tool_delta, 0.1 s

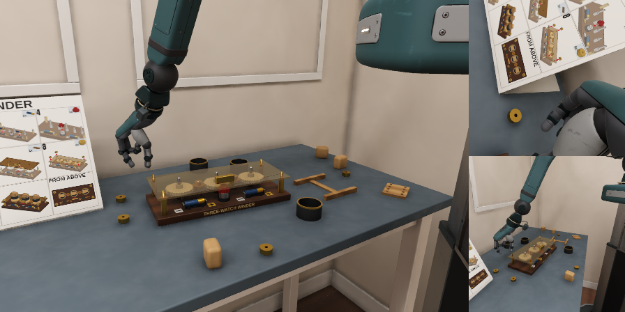R -238 276 804, 16 98 7, -92 12 38, 20, tips 15 22 124, 15 71 125, 6 44 74. Base. Camera 385, 0 31 95, 100 -1 0

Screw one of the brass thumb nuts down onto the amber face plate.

R506531516492509514501t500499500i500500500m500500500 B500500500
